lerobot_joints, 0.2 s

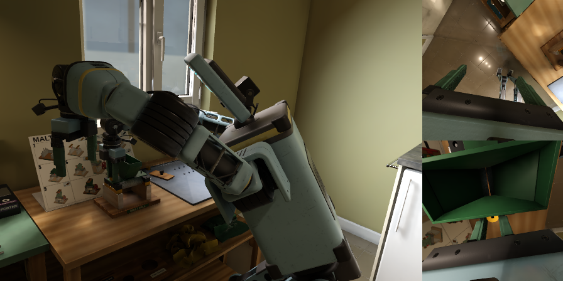R joints 134 0 -106 50 -70 86 166, 628 -13 140, 0 0 -100, -89 46 0, 24. L joints -2 135 47 87 126 -96 28, 506 351 338, 0 0 -100, 0 -100 0, 110. Torso joints 347. Base. Camera 32 977 627, 20 -94 -28, -97 -23 7
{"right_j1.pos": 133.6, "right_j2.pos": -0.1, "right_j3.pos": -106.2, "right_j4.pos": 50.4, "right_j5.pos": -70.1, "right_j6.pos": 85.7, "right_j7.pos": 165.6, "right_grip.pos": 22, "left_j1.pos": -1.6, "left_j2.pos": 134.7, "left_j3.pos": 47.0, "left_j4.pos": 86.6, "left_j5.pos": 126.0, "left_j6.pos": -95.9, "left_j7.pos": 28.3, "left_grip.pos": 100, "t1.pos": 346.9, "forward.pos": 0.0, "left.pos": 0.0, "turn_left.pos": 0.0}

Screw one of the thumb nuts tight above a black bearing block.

{"right_j1.pos": 133.3, "right_j2.pos": 0.1, "right_j3.pos": -105.3, "right_j4.pos": 50.4, "right_j5.pos": -70.9, "right_j6.pos": 86.2, "right_j7.pos": 154.7, "right_grip.pos": 36, "left_j1.pos": -1.6, "left_j2.pos": 134.7, "left_j3.pos": 47.1, "left_j4.pos": 86.6, "left_j5.pos": 126.1, "left_j6.pos": -95.9, "left_j7.pos": 28.4, "left_grip.pos": 100, "t1.pos": 346.9, "forward.pos": -0.2, "left.pos": -0.1, "turn_left.pos": 0.0}
